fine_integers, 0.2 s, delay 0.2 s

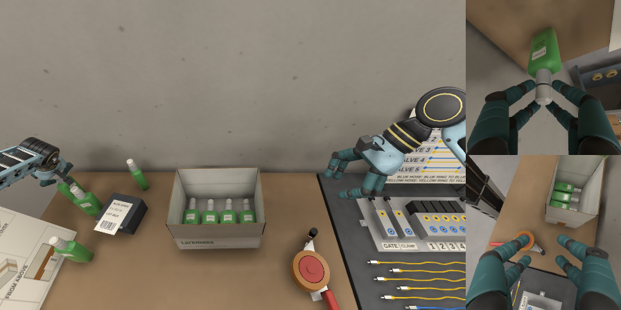R 401 -249 348, -13 48 -86, 97 26 0, 40, tips 19 -28 131, 19 28 131, -19 28 131, -19 -28 131. L 569 629 156, 29 49 -82, -86 50 0, 24, tips 19 20 131, 19 -20 131, -19 -12 131, -19 11 131. Base. Head 0 49. Camera 132 1 757, 66 0 -75, 0 -100 0
40057,-24893,34786,-16393,-21331,-4401,4026,1881,-2799,13102,1857,2847,13142,-1857,2755,13065,-1857,-2813,13117,56936,62919,15630,-12861,22391,4028,2389,1863,2013,13135,1857,-1996,13144,-1857,-1160,13132,-1857,1147,13139,0,0,0,5,8505

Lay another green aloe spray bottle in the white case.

40079,-24905,34775,-16383,-21317,-4418,4004,1880,-2826,13080,1857,2840,13147,-1857,2783,13070,-1857,-2765,13081,56959,62918,15624,-12861,22386,4027,666,1862,1513,13035,1857,-1197,12944,-1857,-189,12842,-1857,132,12850,-17,2,1,-11,8502
